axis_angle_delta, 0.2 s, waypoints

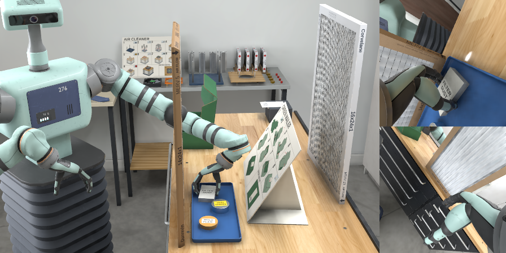R 341 -123 1120, 0 0 -100, 53 85 0, 80, tips 13 -7 104, 18 85 105, 3 86 106. L 465 325 969, 14 -24 -96, 81 58 -3, 50, tips 13 -7 105, 18 -70 105, 3 -70 105. Base. Camera 1444 -715 1821, -66 65 -39, 71 71 -2

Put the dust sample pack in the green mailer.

right position: 0.0 0.0 0.0; gripper: 8.0; thumb: 0.0 0.0 0.1; index: 0.0 0.0 0.0; middle: 0.0 0.0 0.0
left position: 0.0 0.0 0.0; gripper: 3.4; thumb: 0.1 -1.5 -0.1; index: 0.0 1.1 -0.1; middle: 0.0 0.7 -0.1
base: 0.0 0.0 0.0
